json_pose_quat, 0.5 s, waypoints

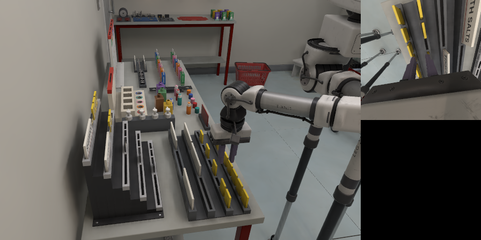R 538 181 107, 1 0 -100, 98 22 0, 24. Base. Camera 661 870 656, 3 -86 -52, -100 -5 3
{"arm": {"position": [0.538, 0.181, 0.107], "rotation": [0.003, 0.625, 0.781, 0.000], "gripper": 0.024}, "base": [0.000, 0.000, 0.000]}

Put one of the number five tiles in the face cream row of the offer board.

{"arm": {"position": [0.505, 0.187, 0.072], "rotation": [0.002, 0.625, 0.781, 0.000]}}
